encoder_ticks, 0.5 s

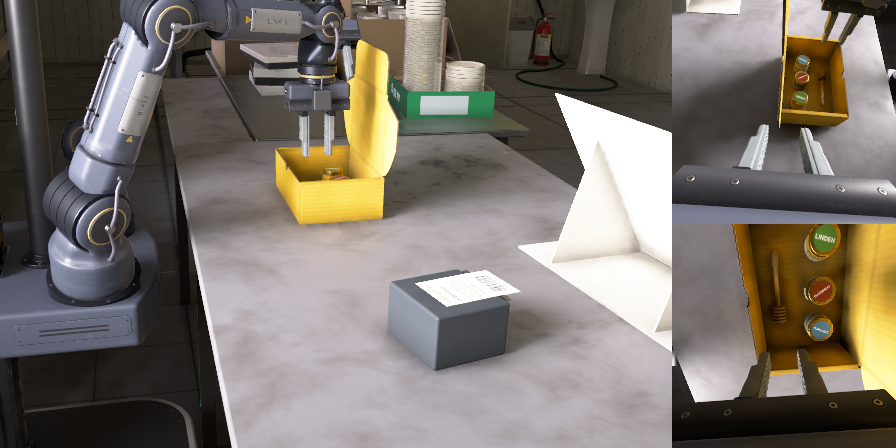R joints -31 26 -7 79 -18 85 -63, 467 -106 128, 0 -4 -100, 100 0 0, 31. L joints -2 38 -3 40 23 101 -86, 576 164 213, 0 -65 -76, -100 0 0, 36. Torso joints 327. Base. Camera 116 -1559 532, 24 91 -35, 97 -25 2
1701,2341,1967,2946,1848,3016,1331,31,2023,2485,2008,2500,2309,3202,1068,36,327,0,0,2048

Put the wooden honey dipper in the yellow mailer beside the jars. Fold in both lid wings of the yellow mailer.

1926,2306,1945,2794,1967,3101,1048,36,2023,2486,2008,2498,2309,3202,1069,36,327,0,0,2048
